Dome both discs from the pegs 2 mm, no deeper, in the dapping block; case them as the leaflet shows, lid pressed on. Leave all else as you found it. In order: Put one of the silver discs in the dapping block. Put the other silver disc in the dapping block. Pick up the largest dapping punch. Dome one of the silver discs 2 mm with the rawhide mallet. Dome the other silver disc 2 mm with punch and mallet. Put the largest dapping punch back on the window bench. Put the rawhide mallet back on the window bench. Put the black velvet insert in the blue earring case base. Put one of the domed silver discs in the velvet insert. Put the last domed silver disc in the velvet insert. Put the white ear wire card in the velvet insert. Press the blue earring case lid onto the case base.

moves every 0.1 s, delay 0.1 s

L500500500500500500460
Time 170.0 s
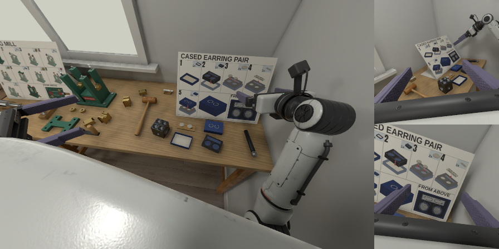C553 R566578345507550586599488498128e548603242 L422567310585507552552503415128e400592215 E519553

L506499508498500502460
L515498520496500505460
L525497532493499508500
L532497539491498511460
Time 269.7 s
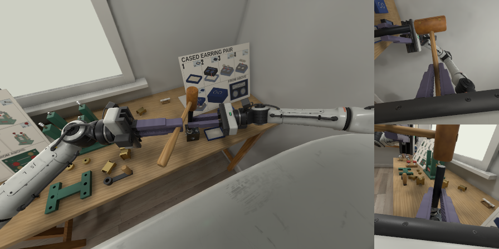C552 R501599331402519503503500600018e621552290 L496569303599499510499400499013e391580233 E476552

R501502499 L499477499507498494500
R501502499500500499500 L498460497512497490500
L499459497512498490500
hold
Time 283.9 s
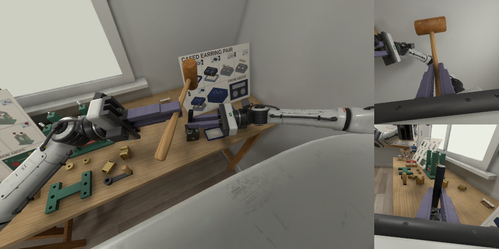C552 R501599331402519503503500600018e621552290 L496553303598484512486403482013e391581232 E476552

L506599509471500521500
L500518502495500503500
L493423495523499484500
L494424492521499486500
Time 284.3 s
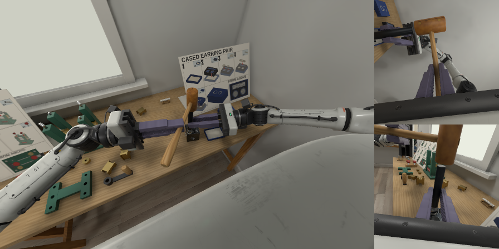C552 R501599331402519503503500600018e621552290 L496558303598488513489401488013e391581232 E476552

L499481497505499497500
L504559506483500512500
L506599509472501521500
L500518502496500503500
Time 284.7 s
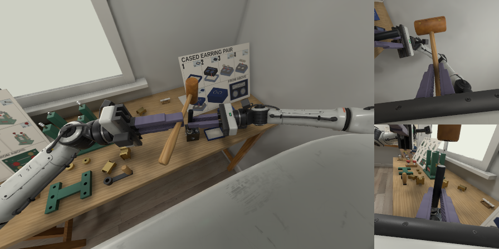C552 R501599331402519503503500600018e621552290 L498574304599502513501400504015e390579233 E476552

L493423495523499484500
L494423492521499485500
L499480497505500496500
L505559506483500512500
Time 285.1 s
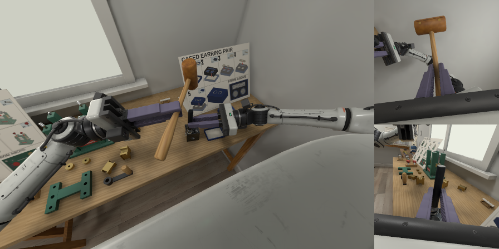C552 R501599331402519503503499600018e621552290 L496553303598484512486403483013e391582232 E476552

L506599509472500521500
L499518502496500504500
L493423495522499484500
L495424492521499485500
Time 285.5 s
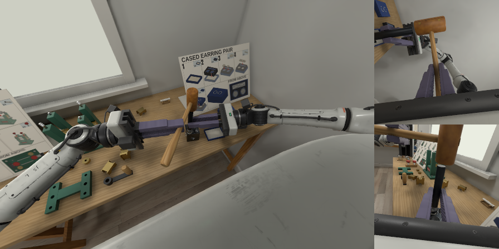C552 R501599331402519503503500600018e621552290 L496558303598488513489401488013e391581232 E476552

L499480497506500497500
L504558506483500512500
L506599509471500521500
L500518501495500503500
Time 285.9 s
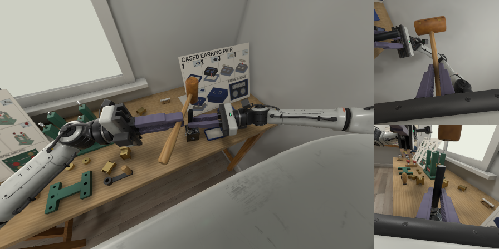C552 R501599331402519503503500600018e621552290 L498574304599502513501400504015e390579233 E476552

L493427495522499485500
L495447494515499490500
L499512499496500503500
L501537503489500508500
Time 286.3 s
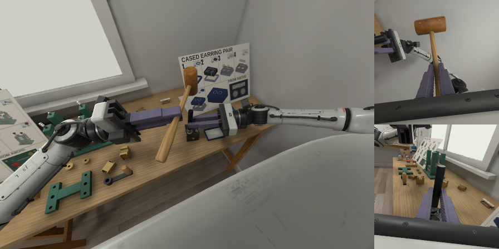C552 R501599331402519503503499600018e621552290 L496561303599491514492401490013e390580232 E476552

L501529503492500506500
L501514501496500503500
L501504500
hold
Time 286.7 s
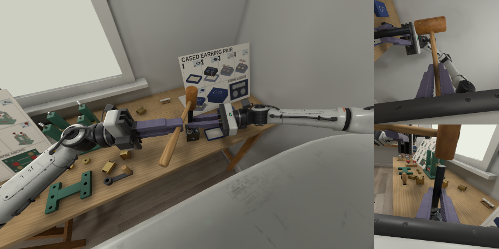C552 R501599331402519503503500600018e621552290 L497569304599498514498400499013e389579232 E476552

hold
L500496505499497505500
L500492510497495510500
L499490510496494512500
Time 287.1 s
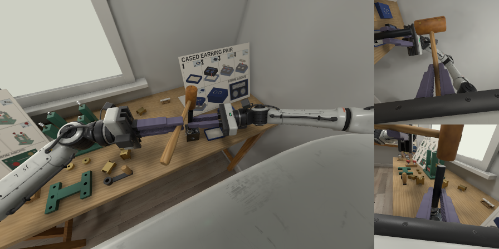C552 R501599331402519503503500600018e621552290 L497567306598506518506400502013e386573234 E476552

L498491509497494511500
L499494506499496506500
hold
L500500500
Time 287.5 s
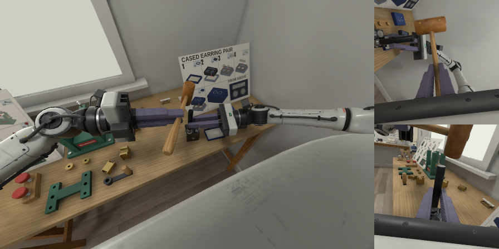C552 R501599331402519503503500600018e621552290 L496565308596517524516402506013e383563237 E476552

hold
hold
R501498499
R501494499
R500488500
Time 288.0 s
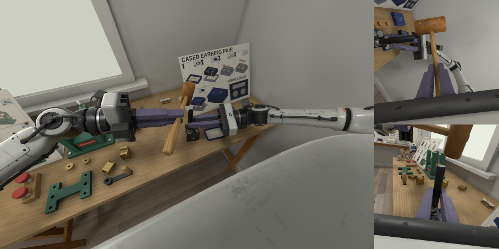C552 R501599330402519503503500600018e622551290 L496565308596517523516401506013e383564237 E476552

R500485503
R507491514500503498500
R514497526499507495500
R517500531499509494500
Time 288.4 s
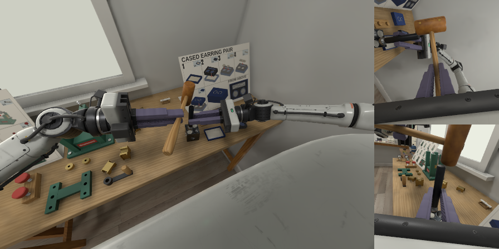C552 R503595335403522506506501600018e623547289 L496565308596517523516401506013e383564237 E476552

R517500532500509494500
R516501532500509494500
R516500531499508495500
R515500527500505497500
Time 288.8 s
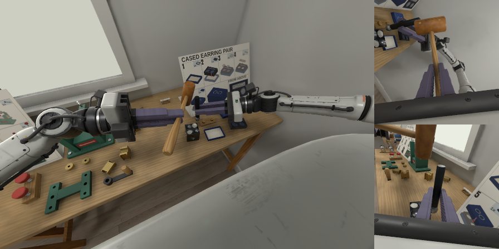C552 R511596349407532518520500598018e623544289 L496565308596517523516401506013e383564237 E476552

R511499520
R505499511500500500500
hold
R500499500500501500500
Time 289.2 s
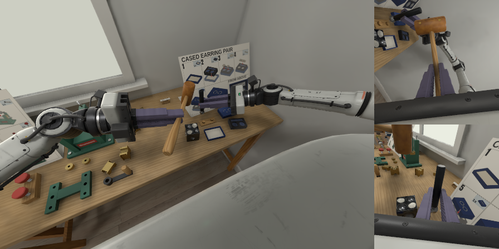C552 R515596356408534520522500598018e623545290 L496565308596517523516402506013e383564237 E476552

hold
hold
R494499489501497503500 L500499495503503494500
R488499477501494505500 L500498490507505488500
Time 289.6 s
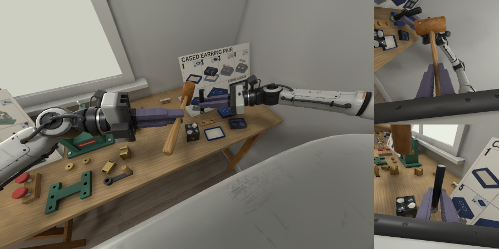C552 R514596355408533521522500598018e623545290 L496565308596516523515401506013e383566236 E476552

R485499472501493505500 L500498488508506486500
R486499472501493505500 L500498488507505487500
R486499473500493505500 L500498493504503492500
R486499473500493505500e498505502
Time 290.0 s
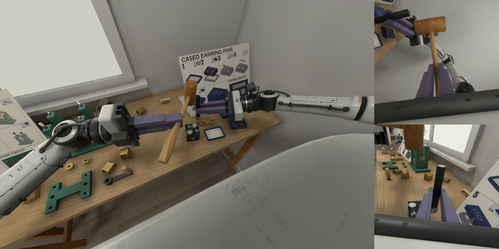C552 R508596344404526512512500599018e623547289 L496564303599495516496400495013e389579231 E476552

R487501474501494505500e498505502
R488501476501494505500e497508502
R491504482500496503500e498508501
R493506489e498506501
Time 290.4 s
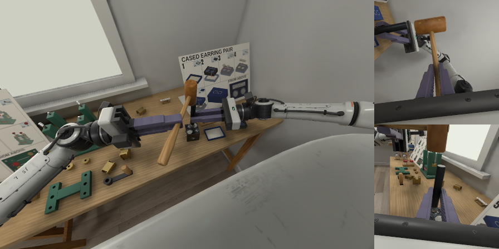C552 R502596333402519503503500600018e622550290 L496564303599495515495400495013e389579231 E476552

R496506494
R499505498 L500500500
R500505499 L501504500500500500500
R500503499 L501508500498500501500
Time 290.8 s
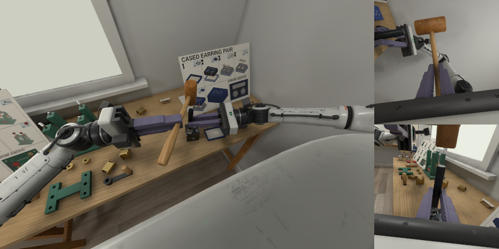C552 R501599331402519503503500600018e621551290 L496564303599495515496400495013e389579231 E476552

R500502500 L501510500498500502500
R500502500500500500500 L500509501498500502500
L500505501
L500501500
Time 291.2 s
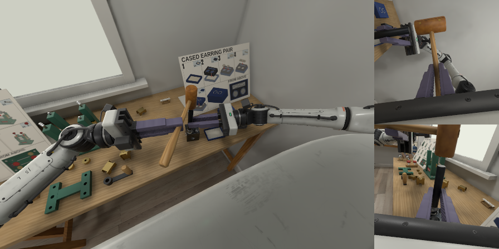C552 R501599331402518503502499600018e621552290 L496568304599498515498400499013e389579231 E476552

hold
hold
L499478499507500495500
R501502500 L498458497512500491500
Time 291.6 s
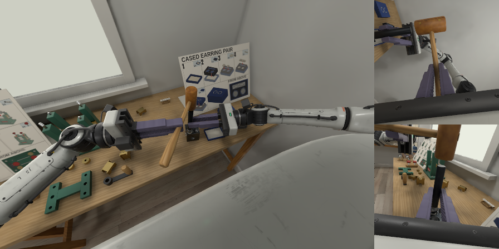C552 R501599331402518502502499600018e621552290 L496565304599495515495400495013e389579231 E476552

L498458497512500491500
hold
L504546505487501509500
L507594508474501519500
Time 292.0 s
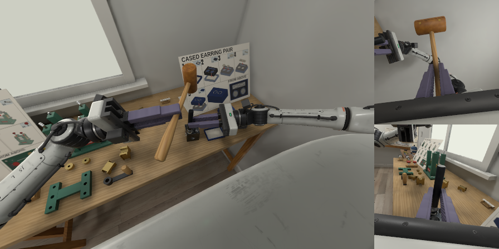C552 R501599331402518503502499600018e621552291 L497563304599494514495400494013e390579232 E476552

L500518502496500503500
R501502500500500499500 L494424495521498485500
L495424493520499486500
L499481498505499497500
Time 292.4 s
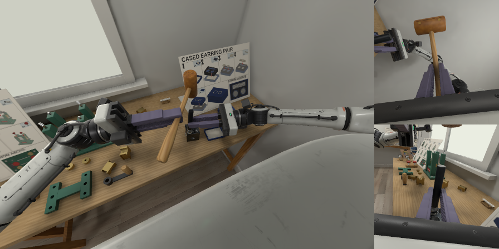C552 R501599331402518503503499600018e621552291 L496552303598483513485403483013e391582232 E476552

L504559506483500513500
L506599508472500522500
L500518502495500504500
L494424495522499484500
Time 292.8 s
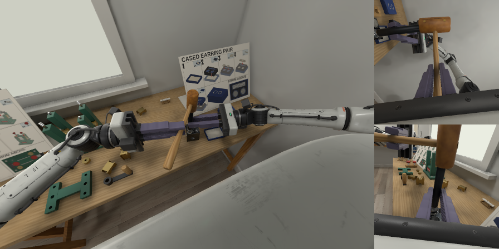C552 R501599331402518503503500600018e621552290 L497571304599498514498400500013e390580232 E476552

L495424493521499485500
L498480497505500497500
L504558505483500513500
L506599508472500521500
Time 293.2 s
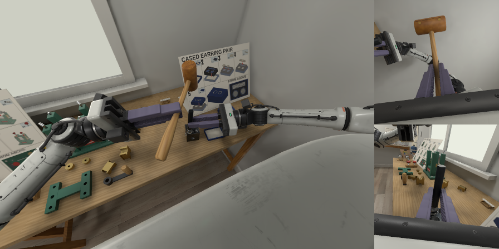C552 R501599331402518503503499600018e621552290 L497563304599494514495400494013e389579232 E476552

L500518502495500503500
L494424496521499484500
L495424494520499486500
L498481497505499498500
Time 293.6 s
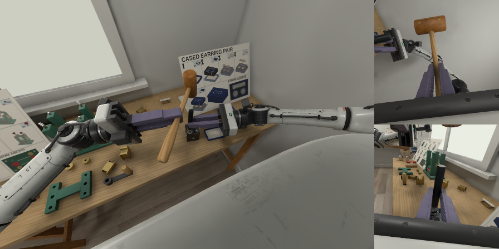C552 R501599331402518503503499600018e621552290 L496552303598483513486403483013e391582232 E476552

L504559505483500513500
L506599508472500521500
L500518502496500503500
L495423495522499484500
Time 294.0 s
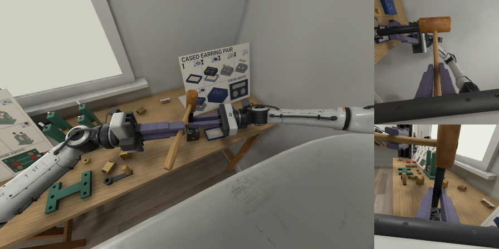C552 R501599331402518503503500600018e621552290 L497571304599498515498400499013e390580232 E476552

L495424493520499486500
L498480498505500497500
L504558506483500512500
L506599508472500521500
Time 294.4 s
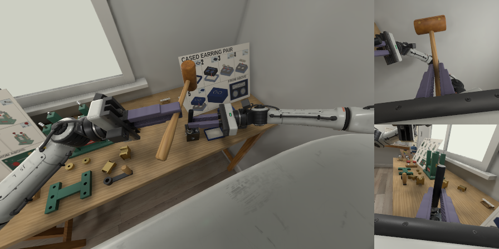C552 R501599331402518503503499600018e621552290 L497563304599494514494400494013e390579232 E476552

L500518501496500503500
L494424495521499484500
L495424494520499486500
L498481498505499498500
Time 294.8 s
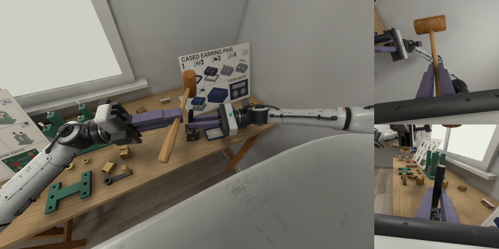C552 R501599331402518503503499600018e621552290 L496552303598483513485403483013e391582232 E476552

L504558505483500513500
L506599508472500521500
L500519502496500503500
L495425495521499485500
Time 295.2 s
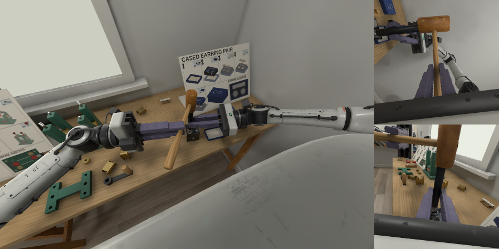C552 R501599331402518503503500600018e621552290 L497570304599497514497400499013e390580232 E476552

L495424493520499487500
L498480498505499497500
L504559506483500513500
L506599508472500521500
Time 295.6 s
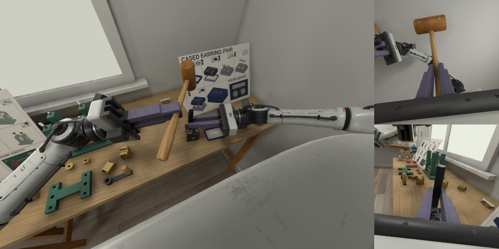C552 R501599331402518503503499600018e621552290 L497563304599494514494400494013e390579232 E476552

L500518502495500503500
L494423495522499484500
L495424493521500486500
L498481498505500497500
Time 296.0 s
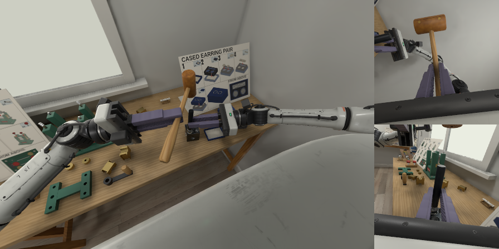C552 R501599331402518503503499600018e621552290 L496552303598484513487402483013e391581232 E476552

L504559506483500512500
L506599508471500521500
L500518501495500503500
L495424495522499484500
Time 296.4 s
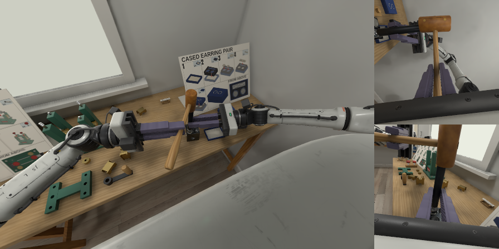C552 R501600331402518503503500600018e621552290 L497570304599498514498400500013e390580232 E476552

L495424493521499486500
L498480498505499497500
L504558506483500513500
L506599508472501521500
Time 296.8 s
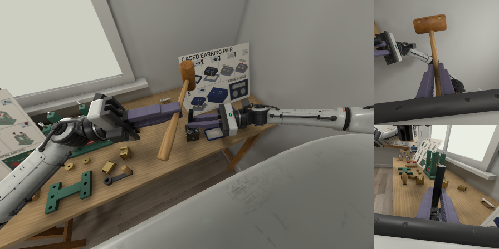C552 R501600331402518503503499600018e621552290 L497563304599494515495400494013e389579232 E476552

L500518501496500503500
L495429495520498485500
L496448495513499492500
L499512500496500505500
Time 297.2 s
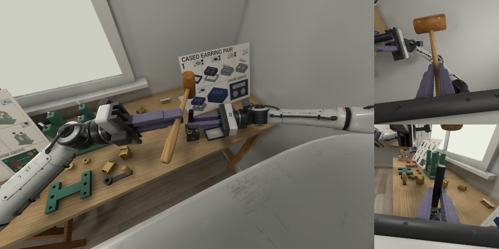C552 R501600331402518503503499600018e621552290 L496556303598488514489401488013e390580232 E476552

L500536503490500508500
L501529502492500506500
L501514501496500503500
hold
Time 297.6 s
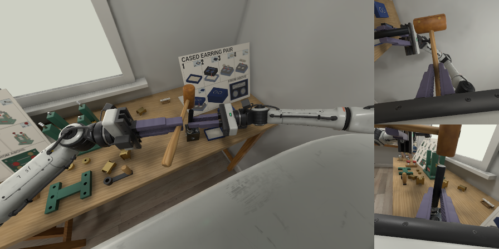C552 R501600331402518503503499600018e621552290 L496568304599499515499400500013e389578232 E476552

L500500500
hold
L500496499502500499500
R500502500499500499500 L499479497508503495500
L498461495514506491500
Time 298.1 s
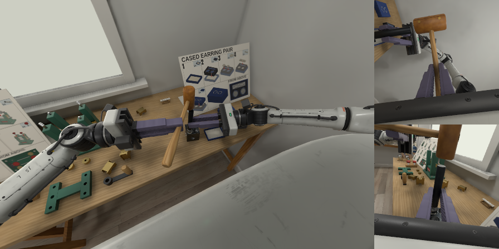C552 R501600331402518503503500600018e621552290 L496567304599497514498400498013e389579232 E476552

L499460496513505490500
R501503499500500499500 L500479499
L505545505487500509500
L507593509474500520500
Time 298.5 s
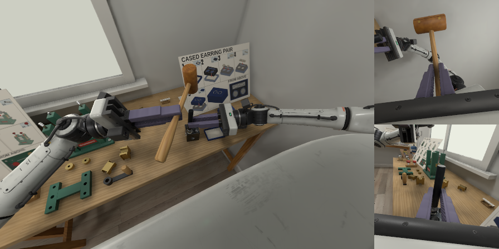C552 R501600331402518503503499600018e621552290 L496557303599488508489401487013e391579235 E476552

L499519503496499503500
L493423495523499484500
L494424492521500485500
L499480497505500497500e497497501
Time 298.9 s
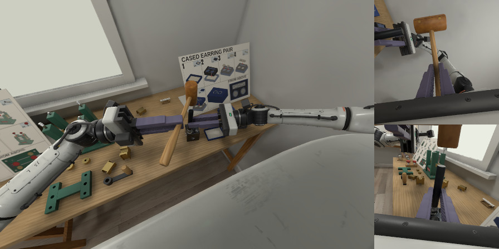C552 R501600331402518503503499600018e621552290 L496554303599485507486402483013e393581235 E476552

L505559506483500513500
L506599509472500521500
L500518502495499503500
L494424495521498485500
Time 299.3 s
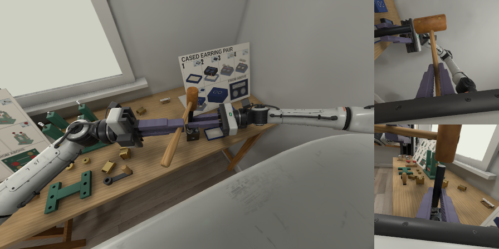C552 R501599331402519503503500600018e621551290 L498574304600500507500400502015e391580235 E476552

L494424493520499486500
L499481497505500497500
L505559506483500513500
L506599509472500522500
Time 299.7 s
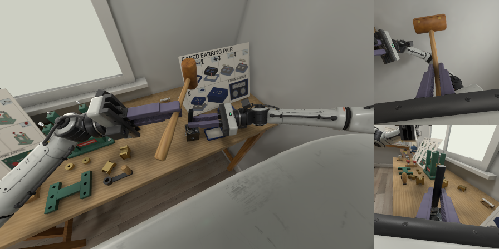C552 R501599331402518503503499600018e621551290 L496556303599487508488402486013e391579235 E476552

L499518502496500503500
L494424495522499484500
L495424493520499486500
L499481498505499498500
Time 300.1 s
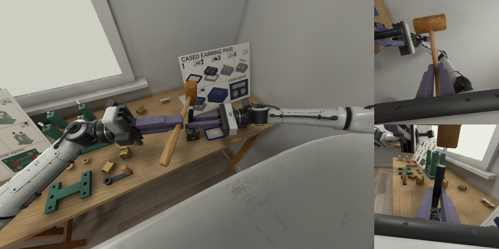C552 R501599331402518503503500600018e621551290 L496554302598484507486403483013e392580235 E476552

L505559506483500513500
L506599509472500521500
L499518502496500503500
L494424495522499484500
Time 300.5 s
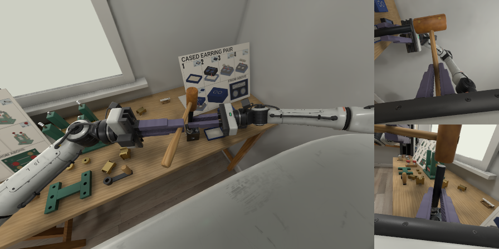C552 R501599331402519503503500600018e621551290 L498574304600500508500400502015e391580235 E476552

L495424493520499486500
L499480497505499498500
L505558506483500513500
L507599509472500521500
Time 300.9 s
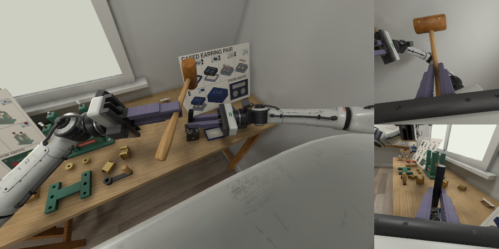C552 R501599331402518503503499600018e621551290 L496556303599488508489402486013e391579235 E476552

L499519502495500503500
R500502499 L493425495521499485500
L494424493521499486500
L499480497505499497500
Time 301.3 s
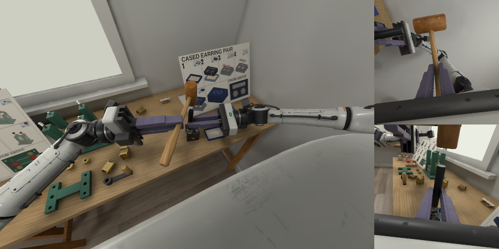C552 R501599331402519503503500600018e621551290 L496554302599484507486402483013e392581235 E476552

L505558506483500513500
L507598509472500522500
L500518502496500503500
L493425495522499484500
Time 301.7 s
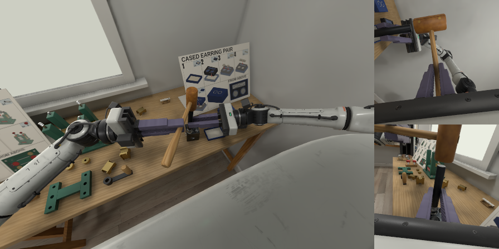C552 R501599331402519503503500600018e621551290 L498574304600500508500400502015e391580235 E476552

L494424493520499486500
L499480497505499498500
L505559506483500513500
L507599509472500521500e492485504
